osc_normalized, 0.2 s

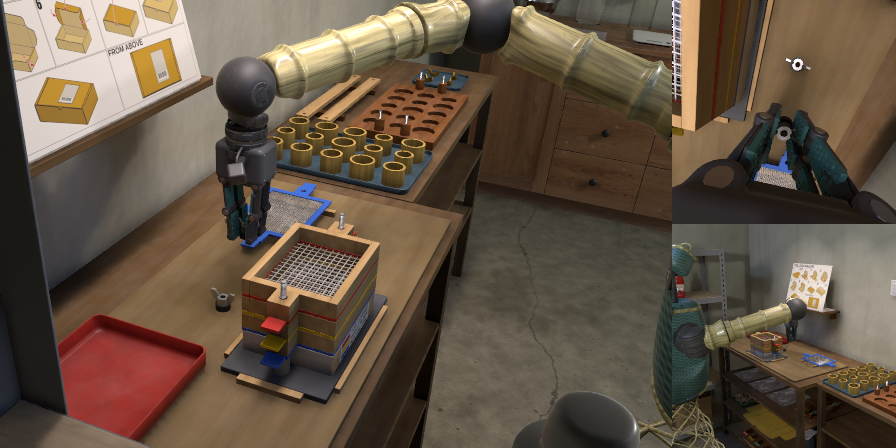R 825 65 121, 0 0 -100, 100 0 0, 19. Base. Camera 357 951 675, 30 -83 -48, -93 -37 6

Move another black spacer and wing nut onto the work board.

[0.005, 0.003, -0.286, 0.001, -0.001, 0.006, 1.00, 0.000, 0.000, 0.000]
